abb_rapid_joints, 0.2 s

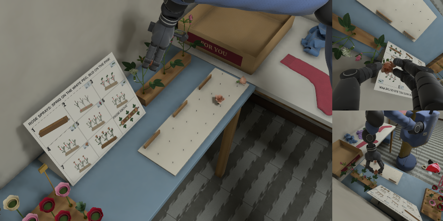R joints 26 125 -28 87 -72 30 19, 456 -957 289, 32 -9 -94, 48 88 8, 27, tips 0 -26 176, 15 24 177, -15 25 178. Torso joints 472. Base. Camera 730 -60 1183, -22 -58 -78, -94 35 0
MoveAbsJ [26.4,125.0,-28.2,86.5,-72.3,30.1,19.5], vmax, fine, tool0;
g_MoveTo 27.3;
Set_thumb [0.0,-25.6,176.3];
Set_index [15.2,23.6,177.3];
Set_middle [-15.2,24.8,178.0];
Set_torso [472.0];
Set_base [0.0,0.0,0.0];

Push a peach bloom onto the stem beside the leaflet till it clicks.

MoveAbsJ [20.3,124.5,-25.5,79.0,-72.6,30.4,20.3], vmax, fine, tool0;
g_MoveTo 24.2;
Set_thumb [0.0,-23.7,175.7];
Set_index [15.2,22.2,176.7];
Set_middle [-15.2,23.0,177.1];
